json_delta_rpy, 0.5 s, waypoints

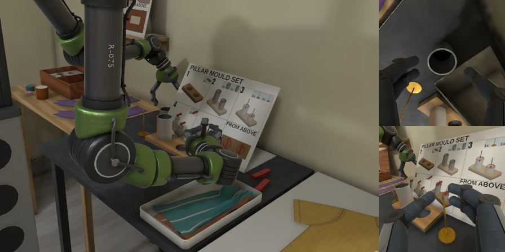R 492 -69 953, 79 61 0, 61 -79 0, 20, tips 0 -19 145, 12 18 147, -12 18 146. L 678 323 897, 0 0 -100, 71 -70 0, 71, tips 0 45 145, 12 -43 147, -12 -43 146. Base. Camera -279 -756 1394, 66 65 -39, 71 -70 5

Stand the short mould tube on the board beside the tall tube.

{"right": {"position": {"x": 0.5, "y": -0.1, "z": -0.2}, "thumb": {"thumb_x": 0.0, "thumb_y": -0.2, "thumb_z": 0.5}, "index": {"index_x": 0.0, "index_y": 0.3, "index_z": 0.1}, "middle": {"middle_x": 0.0, "middle_y": -0.2, "middle_z": 0.7}}, "left": {"position": {"x": 1.8, "y": -0.5, "z": -27.0}, "rotation": {"roll": 0.0, "pitch": 0.0, "yaw": -0.5}, "grip": 0.55, "thumb": {"thumb_x": 0.0, "thumb_y": -2.4, "thumb_z": 0.0}, "index": {"index_x": 0.0, "index_y": 1.8, "index_z": 0.0}, "middle": {"middle_x": 0.0, "middle_y": 1.8, "middle_z": 0.0}}}
